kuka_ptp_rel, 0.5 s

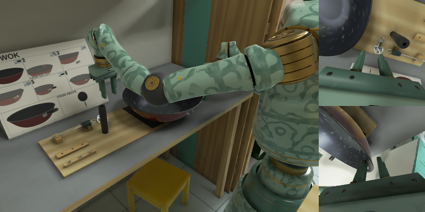R joints 20 4 -34 130 76 -119 -36, 363 37 99, 17 67 -72, -71 -42 -56, 28. L joints 73 26 -37 63 101 -135 -121, 631 281 133, 6 -7 -100, 18 98 -6, 34. Torso joints 287. Base. Camera 24 830 537, 49 -71 -50, -82 -57 1

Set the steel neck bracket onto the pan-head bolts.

L: PTP_REL {A1 -1.74, A2 -2.57, A3 -0.86, A4 -10.95, A5 -11.09, A6 9.28, A7 -13.41}
